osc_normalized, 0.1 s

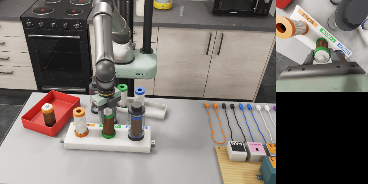R 651 7 143, 0 0 -100, -70 71 0, 49. Base. Camera 1514 161 911, -81 -3 -59, -5 100 2

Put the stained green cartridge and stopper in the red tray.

[0.000, 0.000, 0.064, 0.000, 0.000, -0.094, 0.28, 0.000, 0.000, 0.000]
